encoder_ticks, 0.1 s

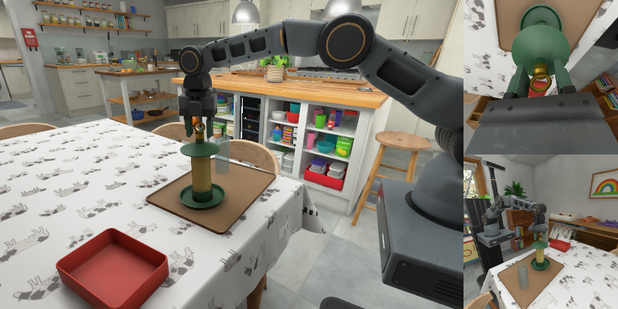R joints -5 52 51 0 77 -106, 664 57 229, 1 0 -100, -93 -37 -1, 46. Torso joints 500. Camera 290 600 444, 41 -82 -40, -89 -45 1
1986,2643,2626,2045,2919,842,46,500

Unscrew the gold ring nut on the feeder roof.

1987,2644,2623,2047,2920,1152,46,500
